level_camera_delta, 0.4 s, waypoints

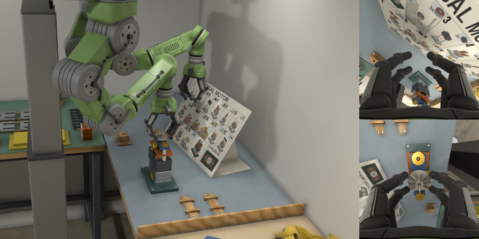R -19 705 1407, -1 100 0, -96 -1 -29, 42, tips 19 -29 147, 18 29 146, -18 30 147, -18 -29 146. L 98 663 1687, 0 100 0, 90 0 -45, 30, tips 19 23 147, 18 -23 147, -18 -23 147, -18 23 147. Base. Camera 1703, 3 42 91, 100 -7 0

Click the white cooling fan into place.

R500486500500500500501t500500500i500500500m500500500r500500500 L500500500500500500499i500500500m500500500r500500500 B500500500
